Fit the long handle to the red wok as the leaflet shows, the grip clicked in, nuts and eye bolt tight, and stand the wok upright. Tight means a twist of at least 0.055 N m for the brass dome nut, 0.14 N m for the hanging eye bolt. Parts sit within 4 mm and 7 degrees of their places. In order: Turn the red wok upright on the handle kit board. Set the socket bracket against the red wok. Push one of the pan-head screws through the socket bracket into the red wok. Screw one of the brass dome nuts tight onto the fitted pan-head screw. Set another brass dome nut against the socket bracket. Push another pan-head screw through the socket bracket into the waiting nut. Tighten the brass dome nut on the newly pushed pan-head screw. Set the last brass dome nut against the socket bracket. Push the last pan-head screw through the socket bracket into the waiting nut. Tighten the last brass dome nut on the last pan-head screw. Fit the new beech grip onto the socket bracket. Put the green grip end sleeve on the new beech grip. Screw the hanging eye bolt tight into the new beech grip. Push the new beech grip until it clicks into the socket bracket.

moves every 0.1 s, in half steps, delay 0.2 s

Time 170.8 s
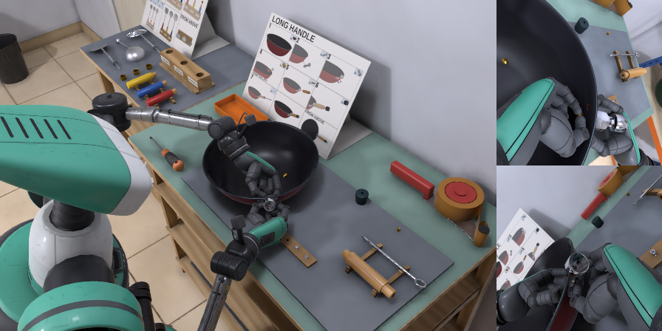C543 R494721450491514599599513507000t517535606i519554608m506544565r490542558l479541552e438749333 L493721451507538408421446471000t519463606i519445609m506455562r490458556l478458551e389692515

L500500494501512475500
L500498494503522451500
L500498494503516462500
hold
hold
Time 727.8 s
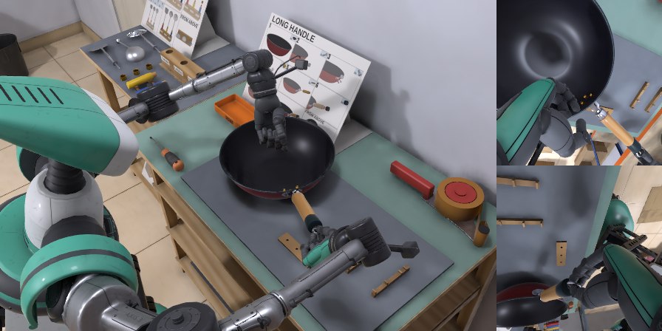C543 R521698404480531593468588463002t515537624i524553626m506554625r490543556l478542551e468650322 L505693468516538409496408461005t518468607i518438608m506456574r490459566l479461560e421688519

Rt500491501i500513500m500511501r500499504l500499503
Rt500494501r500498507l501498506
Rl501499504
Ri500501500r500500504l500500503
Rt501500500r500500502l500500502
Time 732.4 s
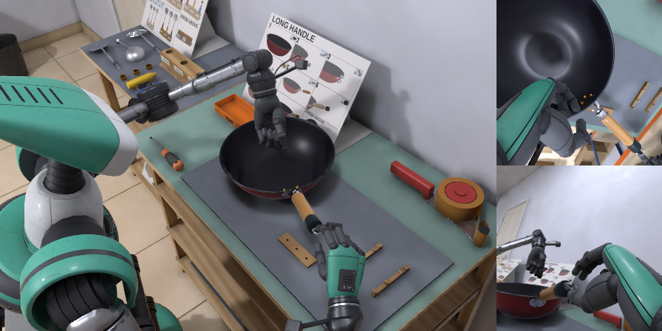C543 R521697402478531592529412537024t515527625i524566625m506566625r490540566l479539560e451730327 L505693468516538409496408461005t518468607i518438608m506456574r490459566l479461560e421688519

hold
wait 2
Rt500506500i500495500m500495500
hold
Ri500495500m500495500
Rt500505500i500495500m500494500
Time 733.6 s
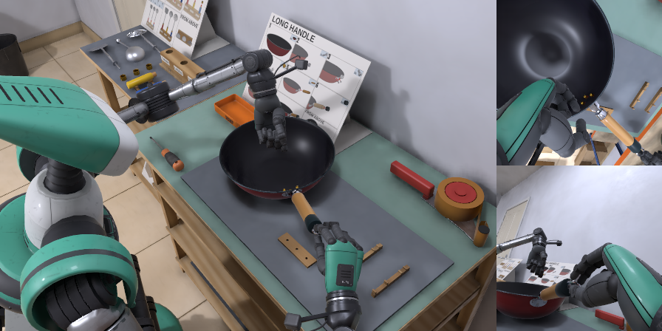C543 R521697404479531593529412537005t515537625i524557625m506556626r490540566l479539560e451731329 L505693468516538409496408461005t518468607i518438608m506456574r490459566l479461560e421688519

Rt500507497i499498498m500497497l500500499
Rt501513495i498496497m500494496r500500497l501500498
Rt502517494i498494497m499492496l501501497
Rr500500497
Rt501514495r500500497l501500497
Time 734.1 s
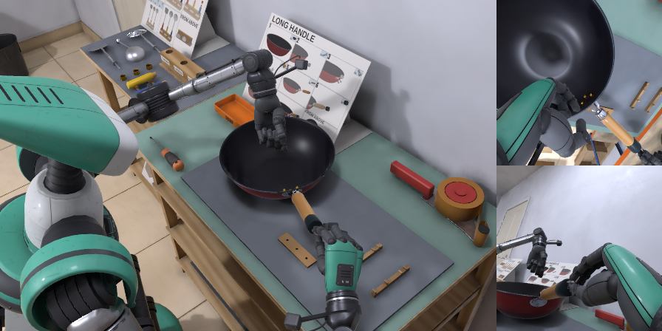C543 R521697404479531592529412537000t515539624i523554625m507554625r490540565l479539559e451731329 L505693468516537409496408461005t518468607i518438608m506456574r490459566l479461560e421688519

Rr500500497l500500498
Rr500500497l500500498
Rr500500497l500500498
hold
R500500497495508521500r500501498l500501498e487492471
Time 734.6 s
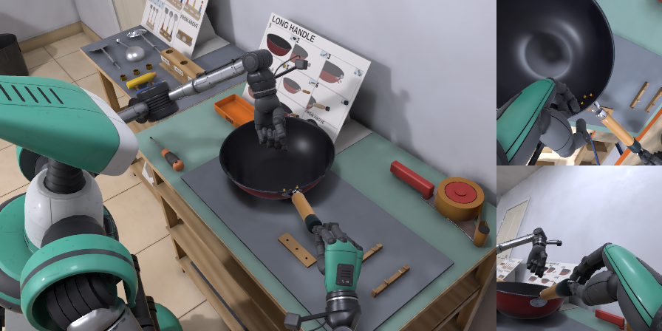C543 R521697404479531593529412537000t515540624i523554625m506553625r490540560l479540554e451731329 L505693468516537409496408461005t518468607i518438608m506456574r490459566l479461560e421688519

R501500499485520560500
R500500500479530589500
R499498499476534597500r500501499l500501499e470398380
R500498500477532596500
R500500500479532591500
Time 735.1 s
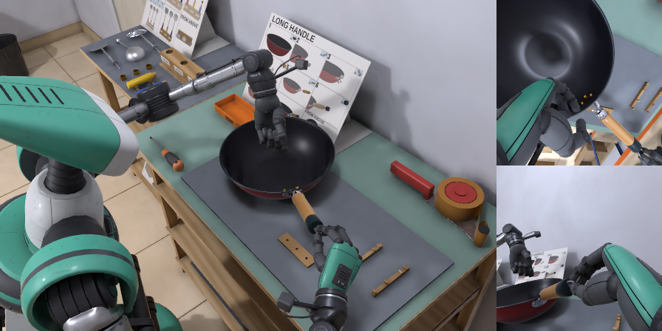C543 R521698404479532592577447536000t515540624i523554625m506553625r490541557l478541552e444719310 L505693468516537409496408461005t518468607i518438608m506456574r490459566l479461560e421688519

R499502501479530586500m500494497r499501499l500501499e510318441
R498502504482524574500
R499500501484522567500
R500502500482524569500
R501502499479528580500
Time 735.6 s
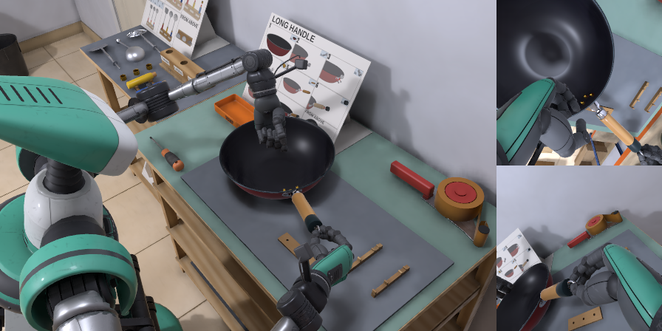C543 R521698404478531593597513519000t515540624i523553625m506553625r490542556l478542551e446685297 L505693468516538409496408461005t518468607i518438608m506456574r490459566l479461560e421688519

R501502499477532593500
R503500500476534597500
R501500501476532597500
R499500501476532600500
R499498501476532600500e571498576
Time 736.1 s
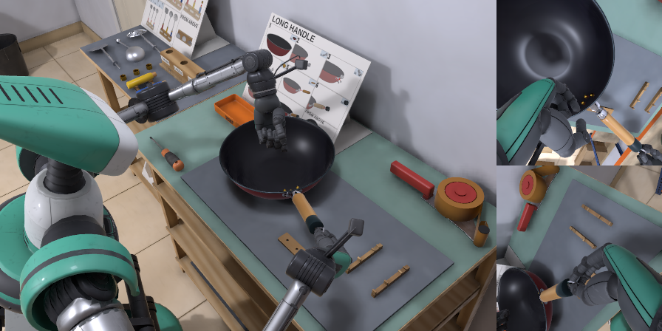C543 R522698404480531593559579487000t515540624i523553625m506553625r490542556l478542551e457693305 L505693468516538409496408461005t518468607i518438608m506456574r490459566l479461560e421688519

R497496503476532600500
R497498503479528591500e548488565
R497498503488516555500
R497498500497504520500
hold
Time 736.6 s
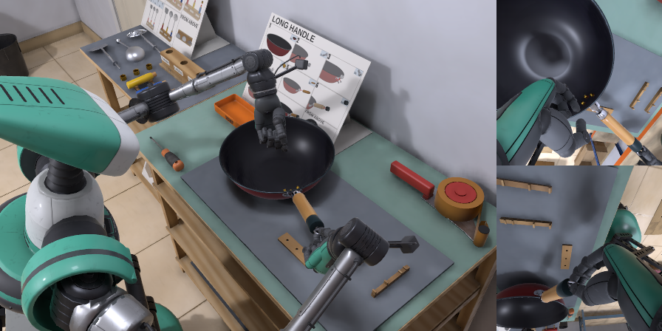C543 R522698404480532592474589463000t515540624i523553625m506553625r490542556l478542551e473693324 L506693468516537409496408461005t518468607i518438608m506456574r490459566l479461560e421688519

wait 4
Rm500495498r500501500
Rt500507498i500497499m500497499
Rt500499500i500501500m499500500r500499500
Rm500501500r500499500
Rt500499500i500502500m500502500
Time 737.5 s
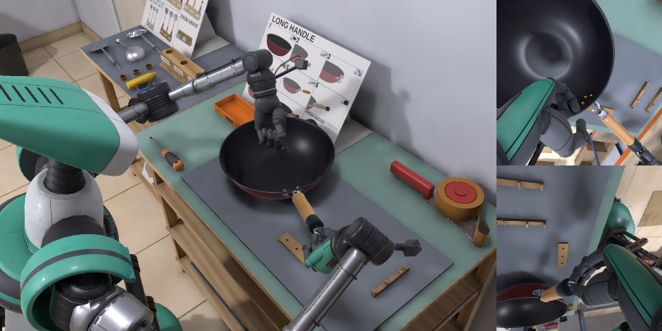C543 R521698404479532592471588463000t515539624i523553625m506553625r490543556l478542551e475693325 L505693468516537409496408461005t518468607i518438608m506456574r490459566l479461560e421688519

Rt500499500i500503500m500503500
Rt500497500i500504500m500504500
Rt500491499i500509500m500509500r500499502l500499501
Rt501491499i500509500m500510500r500499506l501498505
Rt501493500r500499505l500498504
Rl501498506
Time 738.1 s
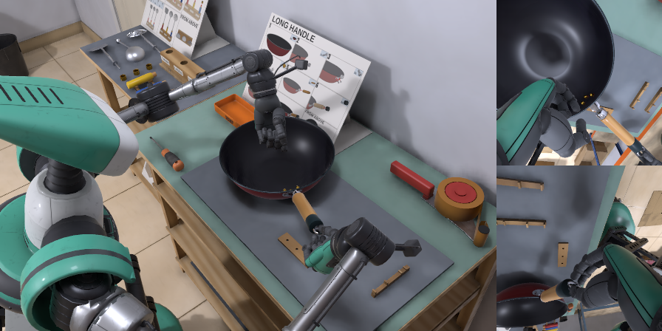C543 R521698404479532592471588463010t514534624i523559625m506559625r490541556l478542551e475693325 L505693468516538409496408461005t518468607i518438608m506456574r490459566l479461560e421688519

Rr500500502
Rr500500502l501500504
Rr500500502l500500502
Rr500500502
Rr500500502
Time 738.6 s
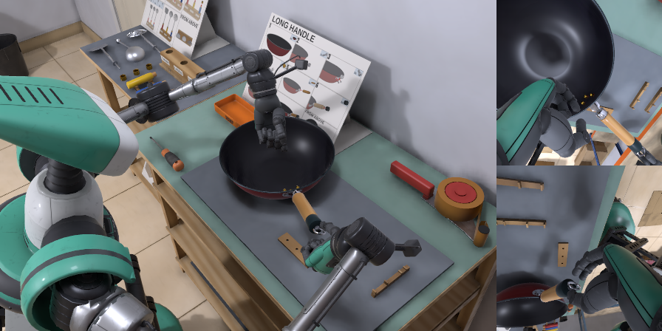C543 R521698404479532592471588463024t515527624i523566625m506566625r490540563l479539559e475693325 L505693468516538409496408461005t518468607i518438608m506456574r490459566l479461560e421688519

Rr500500502
hold
Re501510507
Re502520514
R500498494
R505492479
R508486468505496485500
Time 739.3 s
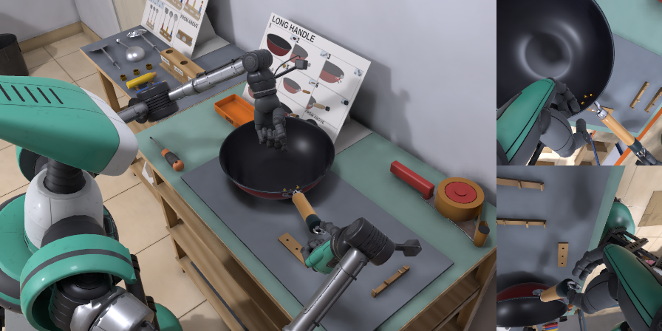C543 R521698404479532592471588463024t515527624i523566625m506566625r490540566l478539559e475695327 L505693468516538409496408461005t518468607i518438608m506456574r490459566l479461560e421688519

R507486463514482448500
R507490469519472416500
R502494482521468403500
R500496494523468404500
R499498501521468409500e428496433
